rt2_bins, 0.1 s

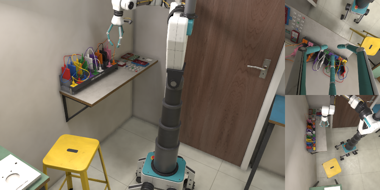R 458 -287 1152, 10 -3 -99, 29 96 0, 40, tips 0 -26 199, 23 13 199, -23 13 200. Base. Camera -104 1242 1737, 20 -83 -52, -97 -25 4

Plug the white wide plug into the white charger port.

0 135 132 128 129 126 125 201 128 130 128 126 127 128 130 126 128 128 128 128
